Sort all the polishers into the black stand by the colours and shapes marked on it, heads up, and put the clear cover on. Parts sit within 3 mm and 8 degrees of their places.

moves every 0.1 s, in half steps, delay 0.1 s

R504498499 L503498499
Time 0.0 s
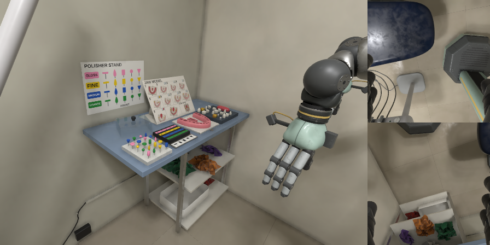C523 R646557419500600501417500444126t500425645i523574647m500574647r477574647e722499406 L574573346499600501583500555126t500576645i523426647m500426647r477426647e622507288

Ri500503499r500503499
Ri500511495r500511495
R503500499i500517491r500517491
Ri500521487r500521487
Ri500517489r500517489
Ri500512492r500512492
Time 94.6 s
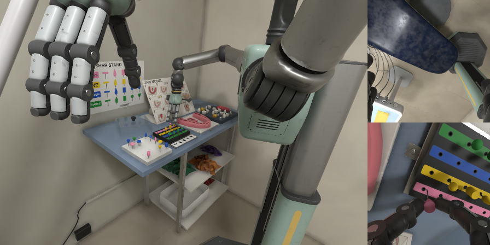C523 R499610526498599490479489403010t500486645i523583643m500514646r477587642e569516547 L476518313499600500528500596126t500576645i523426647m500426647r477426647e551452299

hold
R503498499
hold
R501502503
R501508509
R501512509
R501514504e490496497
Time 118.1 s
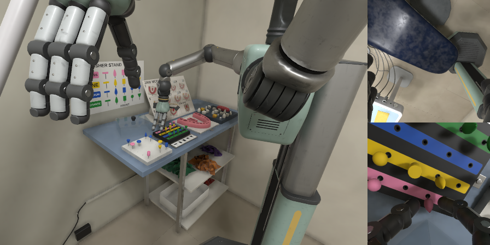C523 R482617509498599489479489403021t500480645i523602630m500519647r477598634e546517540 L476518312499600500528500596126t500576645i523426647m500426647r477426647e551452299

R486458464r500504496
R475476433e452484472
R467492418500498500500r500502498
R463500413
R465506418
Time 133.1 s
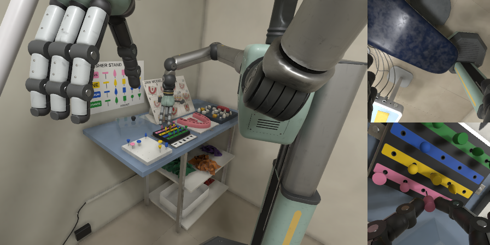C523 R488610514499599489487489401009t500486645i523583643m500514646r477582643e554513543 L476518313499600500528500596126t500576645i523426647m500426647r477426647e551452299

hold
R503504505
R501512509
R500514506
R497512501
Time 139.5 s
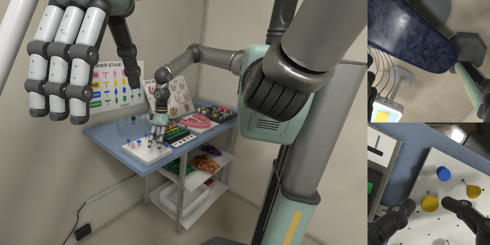C523 R483618466498600494481493402029t500475645i523602629m500523647r477603629e523517524 L476518312499600500528500596126t500576645i523426647m500426647r477426647e551452299

Rt500505500m500494500
Rt500505500m500494500
Rt500505500m500494500
Rt500502499m500496498
Rt500504498i500497503m500492496r500496504
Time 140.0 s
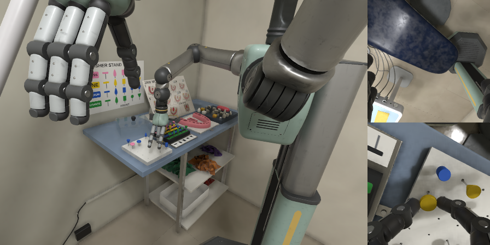C523 R482618466498600494480493402018t500481645i523602629m500517648r477603629e523517524 L476518312499600500528500596126t500576645i523426647m500426647r477426647e551452299

R502496501t500505498i500494505m500491496r500494505
R502472501t500506498i500494505m500491497r500494505
R502446501i500494505r500494505
R502428507500496500500i500494505r500494505
R502424520500492500500t500506498i500493505r500493505e520452509
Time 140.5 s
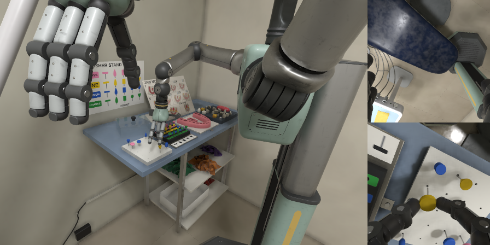C523 R482610466498600494481493402017t500481645i523596635m500516646r477596635e524514524 L476518312499600500528500596126t500576645i523426647m500426647r477426647e551452299

R499442542500482500500i500493505r500496503
R499464563500470500500
R498484573500466500500i500496502r500499501
R497494575500466500500i500498501r500499500
R500500573500466500500
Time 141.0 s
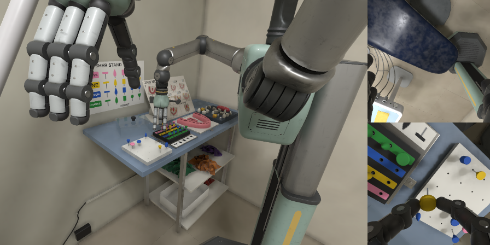C523 R482599480499600494504494400017t500481645i523587641m500516646r477591639e533506530 L476518312499600500528500596126t500576645i523426647m500426647r477426647e551452299

R499504569500466500500i500497502r500501499
R500522561500470500500
R501540549502476501500e505512506
R502546528502486501500e497512501
R501538509
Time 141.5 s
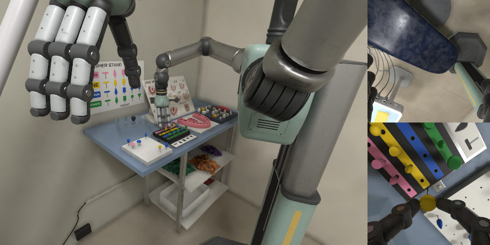C523 R481606496502600494530494405017t500481645i523584643m500516646r477587641e539508535 L477518312499600500528500596126t500576645i523426647m500426647r477426647e551452299

R503522499
hold
hold
hold
R503506505
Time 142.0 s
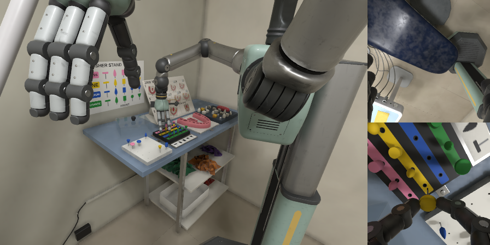C523 R481610496502600494531494405017t500481645i523584643m500516646r477587641e538510534 L477518312499600500528500596126t500576645i523426647m500426647r477426647e551452299

R504512508
R503514505
R499512502
R500510500
R503506499
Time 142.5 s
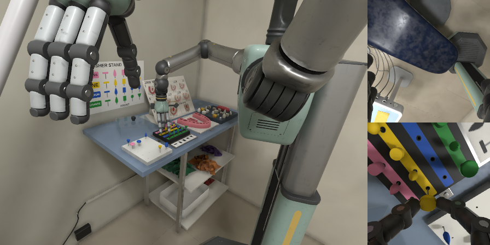C523 R481613497502600494531494405017t500481645i523584643m500516646r477587641e538511535 L476518312499600500528500596126t500576645i523426647m500426647r477426647e551452299

R503502499
hold
hold
R502506501
R504512501
R504512501
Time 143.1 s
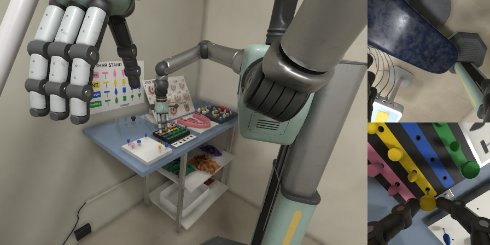C523 R481614497501600494531494405017t500481645i523584643m500516646r477587641e537512535 L477518312499600500528500596126t500576645i523426647m500426647r477426647e551452299

R504510501
hold
hold
R503498499
hold
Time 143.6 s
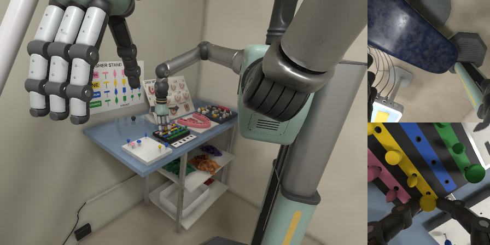C523 R481617497501600494531494405017t500481645i523584643m500516646r477587641e537514535 L476518312499600500528500596126t500576645i523426647m500426647r477426647e551452299

hold
hold
Rt500503499m500496499r500502499
Rt500499500m500499500r500501500
Rm500501500
Rt500499500
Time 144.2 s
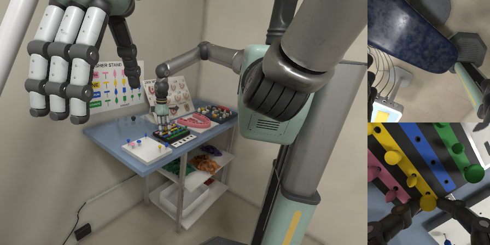C523 R481617497501600494531494405019t500480645i523584643m500517647r477588641e537514535 L476518312499600500528500596126t500576645i523426647m500426647r477426647e551452299

Rt500499500m500501500
Rt500498500i500501499m500502500r500502499
Rt500495500i500502499m500506500r500503498
Ri500510493r500507495
Rt500497500i500513492r500507495
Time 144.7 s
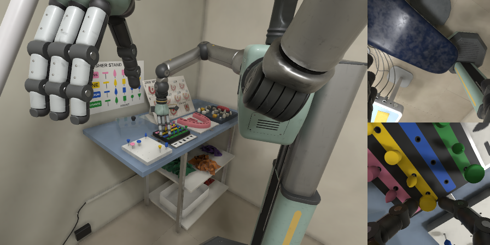C523 R481617497501600494531494405026t500477645i523585642m500521647r477588641e537513535 L476518312499600500528500596126t500576645i523426647m500426647r477426647e551452299

Ri500512492r500508494
R503484499i500510492r500508494
R501460496i500506495r500507494
R502452475498508499500i500504496r500506495
R504466440498520499500r500504496
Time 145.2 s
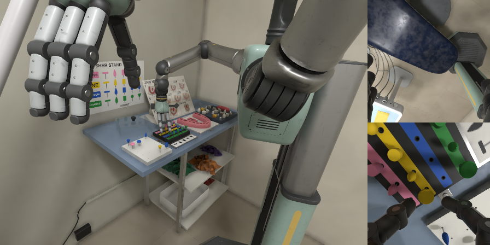C523 R481611496501600494530494405031t500475645i523599632m500523647r477599632e538512535 L476518313499600500528500596126t500576645i523426647m500426647r477426647e551452299

R506484414498528499500e467496477
R507500406498530499500i500504496e460500473
R506504403498532499500i500504496r500504497
R506506403496532499500r500504496
R505506405496532499500
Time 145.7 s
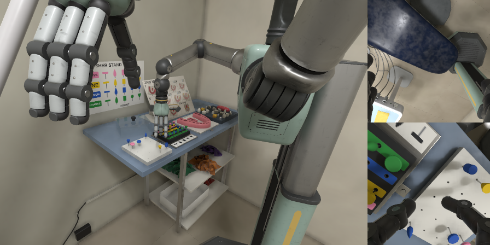C523 R482609472500600492503492400031t500475645i523599632m500524647r477601631e530511529 L476518312499600500528500596126t500576645i523426647m500426647r477426647e551452299

R507504412497530501500r500501499
R507504425497524501500
R505502445497518501500
R504502468498510499500e483500482
hold
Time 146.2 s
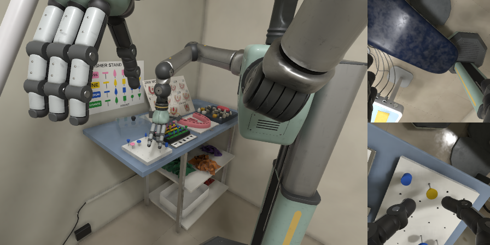C523 R484611452498599490481490402031t500475645i523599632m500524647r477603629e519515519 L476518312499600500528500596126t500576645i523426647m500426647r477426647e551452299

R502498501
hold
hold
R501516503t500502499i500504497m500497499
R502532501t500505499i500502498m500492498r500497503
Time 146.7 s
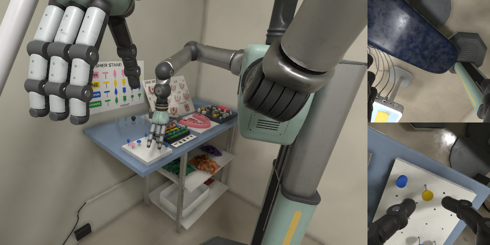C523 R483611452498599490481489402031t500475645i523599632m500523647r477603629e519514519 L476518312499600500528500596126t500576645i523426647m500426647r477426647e551452299

R502534501t500501500i500503497m500498500r500500499
R504524501t500504499i500501499m500495498r500498502
R504512501t500499501i500502498m500503501r500501499
Rr500503497
Rr500503497
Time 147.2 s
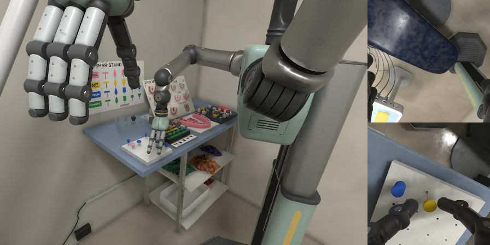C523 R483618452498599490481489402024t500478645i523602630m500519646r477600631e518519518 L476518312499600500528500596126t500576645i523426647m500426647r477426647e551452299

hold
Rt500502500m500498500r500502498
Rt500506500m500495500
Rm500495500
Rt500506500m500495500
Rt500506500m500495500
Rt500506500m500495500
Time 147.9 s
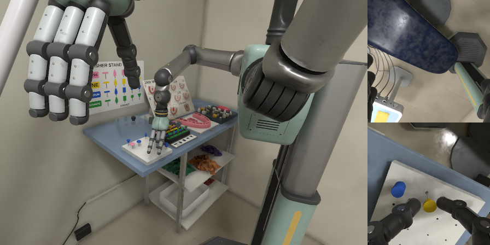C523 R483618452498599490481489402017t500482645i523603629m500517647r477600632e518519518 L476518312499600500528500596126t500576645i523426647m500426647r477426647e551452299

Rt500503500m500498500
Rt500503498i500499501m500494497r500502498
R501494503t500505498i500495504m500490496r500499501
R501468503i500494505m500491496r500496503
R501440503t500506498i500494505m500491497r500495504
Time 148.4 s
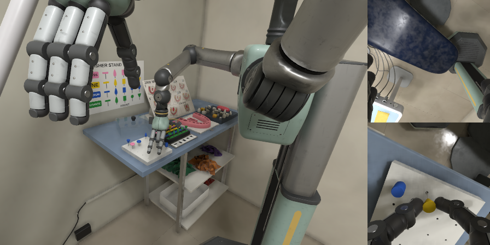C523 R483617452498599490481489402011t500485645i523601630m500514646r477599632e518519518 L476518312499600500528500596126t500576645i523426647m500426647r477426647e551452299

R506422514i500494505r500495504
R513422531i500494505r500494504e533454527
R522446562500496500500i500493505r500496503e551466544
R530474589500494500500i500493504e570484558
R535492608498492499500i500495503r500497502e584496565
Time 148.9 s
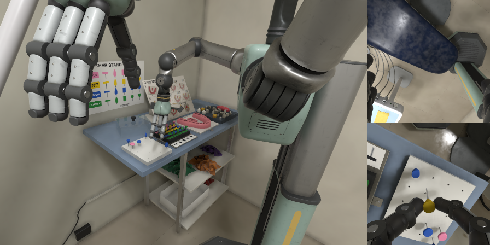C523 R486600459497599490482490402010t500485645i523592637m500513646r477591638e526509525 L476518312499600500528500596126t500576645i523426647m500426647r477426647e551452299

R535498608498492499500i500495503r500498501
R535500608500494500500i500494503r500499500
R537500606503494499500i500495502r500499501
R536500606503492499500r500497502
R536500606500492500500
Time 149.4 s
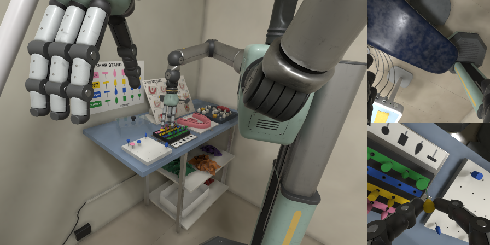C523 R494600488498599489488489401009t500486645i523583643m500513646r477589639e550510541 L476518313499600500528500596126t500576645i523426647m500426647r477426647e551452299

R535500608500494500500m500493498r500500499e578508525
R536502606500494500500r500501499
R530518589502494501500r500499500
R526536571502496501500r500496502
R514544540
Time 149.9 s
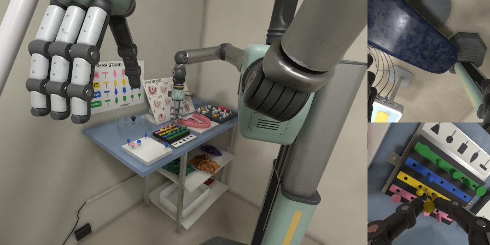C523 R503601515499599488495488401009t500486645i523582643m500513646r477587640e570514547 L477518313499600500528500596126t500576645i523426647m500426647r477426647e551452299

R506542514r500496502
R503526499
R501508496
hold
R503498499500498500500
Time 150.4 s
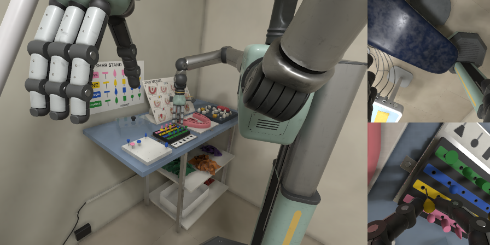C523 R504610521499599489496489401009t500486645i523582643m500513646r477582643e572517548 L476518313499600500528500596126t500576645i523426647m500426647r477426647e551452299

hold
hold
hold
hold
R501498498
R501498496
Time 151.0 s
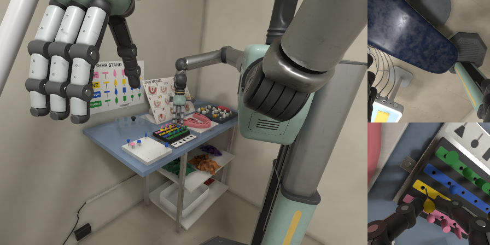C523 R504610521499599489496489401009t500486645i523582643m500513646r477582643e572517548 L476518313499600500528500596126t500576645i523426647m500426647r477426647e551452299

hold
hold
hold
R501506504
R501512511
R499514508
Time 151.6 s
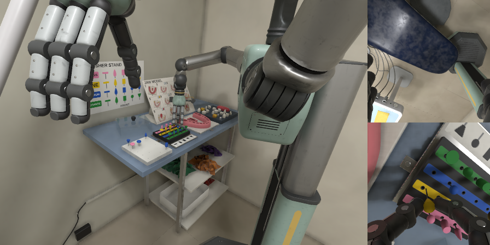C523 R504611521499599489497489401009t500486645i523582643m500513646r477582643e571517548 L477518313499600500528500596126t500576645i523426647m500426647r477426647e551452299

R497512503
R500510500
R501506498
R501502498
hold
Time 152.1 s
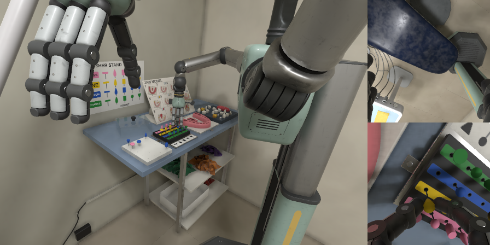C523 R504614522499599489496489401009t500486645i523582643m500513646r477582643e570518548 L476518313499600500528500596126t500576645i523426647m500426647r477426647e551452299

hold
R503504499
R504510499
R506512500
R504510499
